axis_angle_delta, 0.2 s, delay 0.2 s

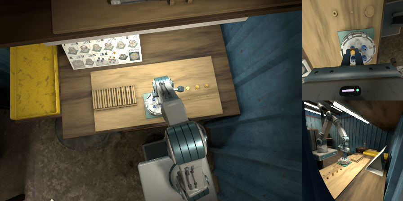R 478 20 117, -3 -3 -100, -99 10 3, 12. Base. Camera 284 122 1128, 18 -5 -98, -23 -97 0

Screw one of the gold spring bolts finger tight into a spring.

position: 0.0 0.0 -0.1; rotation: -0.02 -0.02 -1.00 35.9; gripper: 0.9
base: 0.0 0.0 0.0
